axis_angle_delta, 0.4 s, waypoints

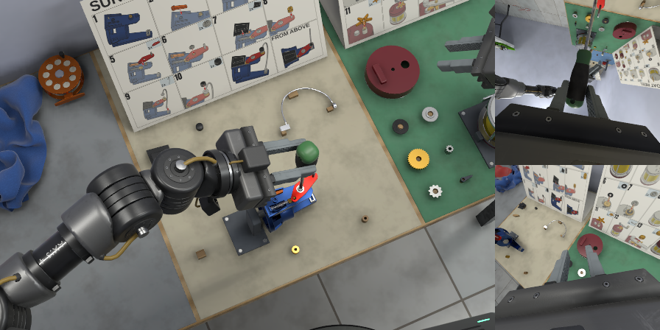R 568 -332 214, 50 50 -71, 71 -71 0, 30. L 460 -5 315, -5 -93 -37, 100 -6 1, 33. Base. Camera 152 192 1372, 29 -10 -95, -36 -93 -1

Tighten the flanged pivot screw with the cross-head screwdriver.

right position: 0.1 0.0 -0.1; rotation: 0.53 0.85 0.01 0.1
left position: 0.1 -0.1 -0.3; rotation: 0.00 0.01 -1.00 6.5; gripper: 0.1
base: 0.0 0.0 0.0
